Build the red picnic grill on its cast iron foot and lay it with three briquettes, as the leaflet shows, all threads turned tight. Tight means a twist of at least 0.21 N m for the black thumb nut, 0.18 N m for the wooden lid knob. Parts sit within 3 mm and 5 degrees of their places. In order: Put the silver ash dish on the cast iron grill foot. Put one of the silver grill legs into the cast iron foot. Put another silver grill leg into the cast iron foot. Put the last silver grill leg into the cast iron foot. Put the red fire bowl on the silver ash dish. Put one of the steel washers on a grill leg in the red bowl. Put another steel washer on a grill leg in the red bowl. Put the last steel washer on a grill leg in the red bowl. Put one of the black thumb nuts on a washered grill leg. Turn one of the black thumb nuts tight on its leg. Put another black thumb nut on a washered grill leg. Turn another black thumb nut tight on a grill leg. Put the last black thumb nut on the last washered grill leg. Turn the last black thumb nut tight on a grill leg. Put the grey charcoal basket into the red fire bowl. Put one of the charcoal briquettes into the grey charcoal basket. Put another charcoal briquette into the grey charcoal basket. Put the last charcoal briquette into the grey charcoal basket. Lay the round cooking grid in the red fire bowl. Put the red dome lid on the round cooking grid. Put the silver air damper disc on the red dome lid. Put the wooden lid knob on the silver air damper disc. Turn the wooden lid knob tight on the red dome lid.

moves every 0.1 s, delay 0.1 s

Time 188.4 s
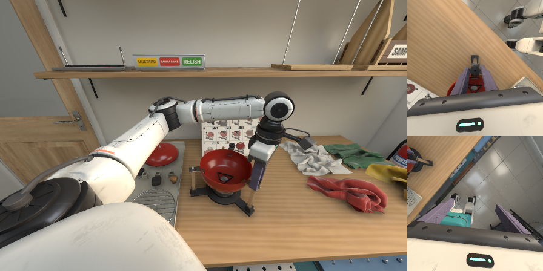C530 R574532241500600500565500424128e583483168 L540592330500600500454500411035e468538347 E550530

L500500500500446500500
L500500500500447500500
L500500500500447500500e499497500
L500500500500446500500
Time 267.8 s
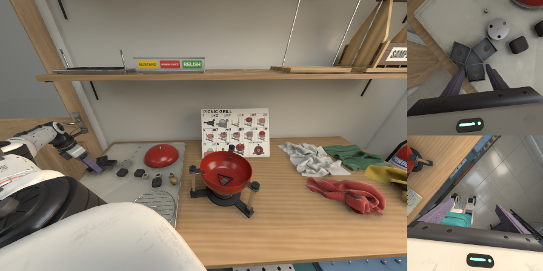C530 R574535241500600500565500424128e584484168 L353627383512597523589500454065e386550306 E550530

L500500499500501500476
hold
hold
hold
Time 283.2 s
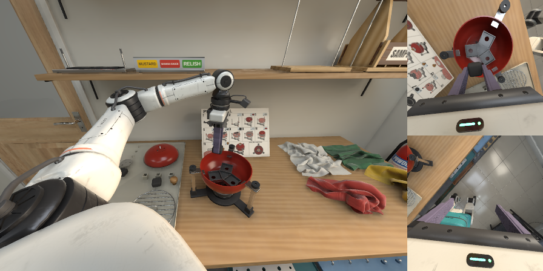C530 R574534241500600500565500424128e584484168 L515585367499600500470499405042e446532347 E550530

L516537498501502499500
L507529499501502499500
L503517500
hold
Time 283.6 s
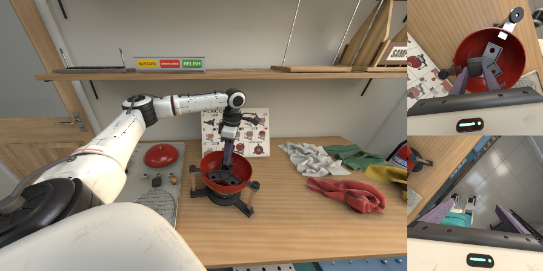C530 R574534241500600500565500424128e584484168 L522599366500600500466500406042e449536347 E550530

L499501500
L499500500
hold
L500501500
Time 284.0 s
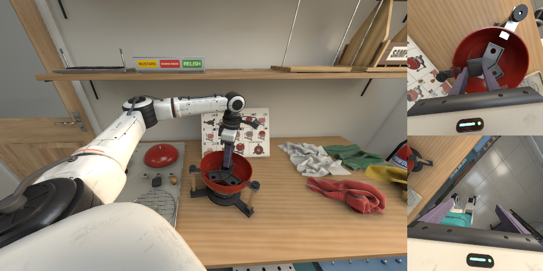C530 R574534241500600500565500424128e584484168 L522600366500600500466501406042e449536348 E550530

L499503500500501500500
L499505500
L499506500500501500500
L499506500
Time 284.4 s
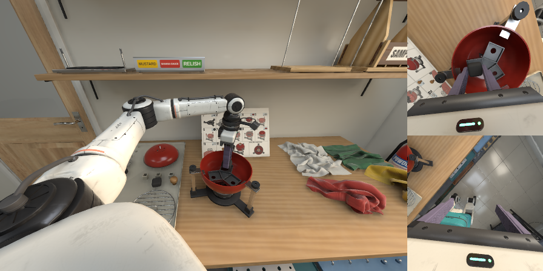C530 R574534241500600500565500424128e584484168 L522602366500600500465500406042e448537348 E550530

L500505500
L500505500e501498500
L500506500
L500505500
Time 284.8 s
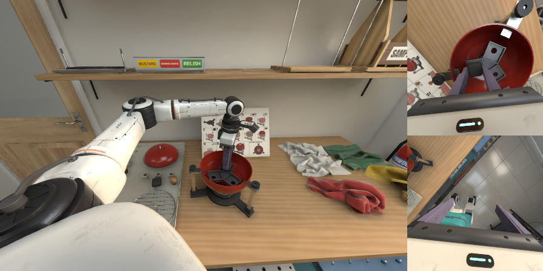C530 R574534241500600500565500424128e584484168 L522604366500600500465500406042e448537348 E550530

L500505499
L500505500
L500503500
hold
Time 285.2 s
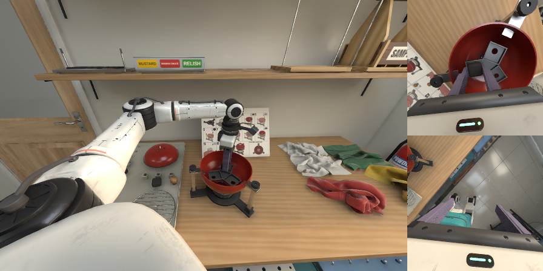C530 R574534241500600500565500424128e584484168 L522606366500600500465500406042e448537348 E550530

hold
L500501500500500500510
hold
hold
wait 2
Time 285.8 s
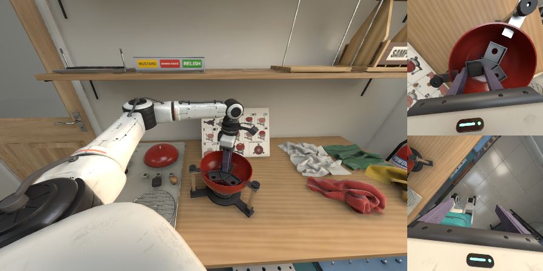C530 R574534241500600500565500424128e584484168 L521606366500600500465500406052e448538348 E550530

hold
L500496500
L500486500500498500500
L499474500500495500500
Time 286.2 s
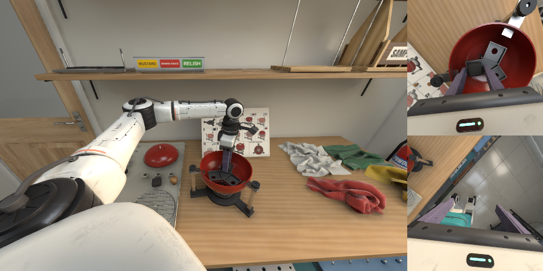C530 R574534241500600500565500424128e584484168 L521603366500600500466500406052e448537347 E550530

L495461501500488500500
L486457502499481500503
L470465503499477500500
L457479505500476501500e465495494
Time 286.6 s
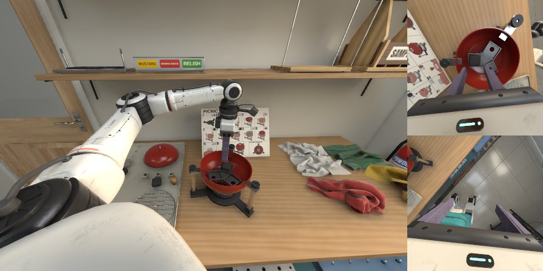C530 R574534241500600500565500424128e584484168 L514587366501600500492500400055e442532347 E550530

L450495506500478501500
L448508506500481500500
L448513506500482500500
L448513506499483500500
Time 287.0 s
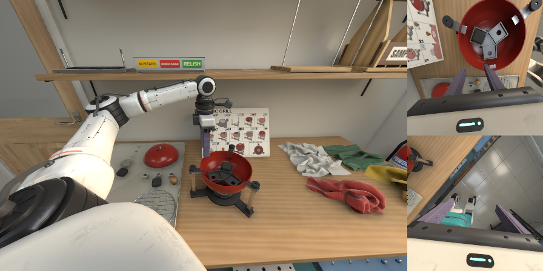C530 R574535241500600500565500424128e584484168 L491588369501600501523501403055e423536341 E550530

L448514506499483501500
L448514506500483501500
L448514506500483501500
L448514506500483500500
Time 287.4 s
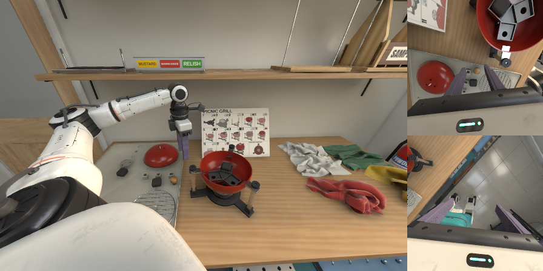C530 R574535241500600500565500424128e584484168 L468594371500600500548500412055e406541331 E550530

L448514506500483500500
L448513506500484501500e475510474
L448513506500484501500e479511476
L448514506500483500500
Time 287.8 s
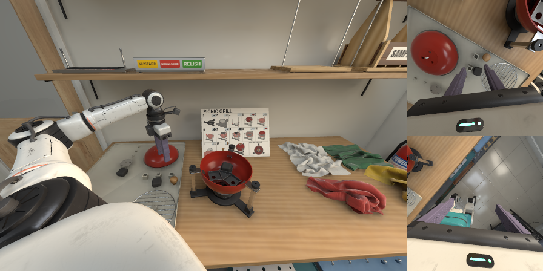C530 R574534241500600500565500424128e584484168 L445600373500600500569500428055e394546319 E550530

L448514506500483500500
L448513506500483501500
L448513506500483501500
L448514506500483500500e491506484
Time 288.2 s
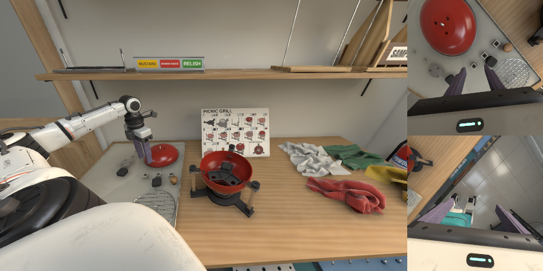C530 R574534241500600500565500424128e584484168 L421606376501600500586500449055e387547309 E550530

L448514506500483501500e493506486
L449514506500483501500e495505489
L452515506500484501500
L458517505501485501500
